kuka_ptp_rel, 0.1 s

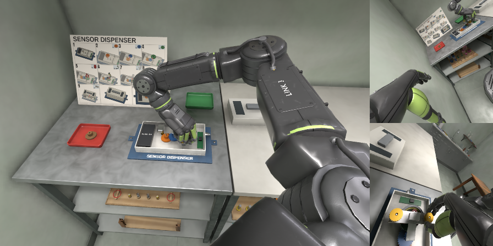R joints 98 40 -112 90 109 -106 -159, 413 -276 875, 1 1 -100, -90 -44 -1, 20, tips 15 30 124, 24 65 125, 6 66 125, -10 40 65, -21 39 58. L joints -18 68 70 122 106 -106 -8, 268 415 1075, 0 0 -100, -85 53 0, 96, tips 15 12 123, 21 -106 124, 4 -106 125, -13 -107 122, -28 -104 102. Torso joints 374. Base. Head -36 45. Camera 87 -46 1345, 57 -41 -71, -59 -81 0

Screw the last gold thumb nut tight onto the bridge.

R: PTP_REL {A1 0.56, A2 1.48, A3 -0.47, A4 -1.86, A5 4.86, A6 2.42, A7 7.07}
R: GRIP(5.1)
R: SET_ring({ring_x 0.0, ring_y 0.0, ring_z -1.2})
R: SET_little({little_x 0.1, little_y 1.0, little_z -1.3})
L: PTP_REL {A1 0.10, A2 0.30, A3 0.12, A4 -0.19, A5 0.21, A6 -0.10, A7 0.14}
SET_torso({t1 -2.0})
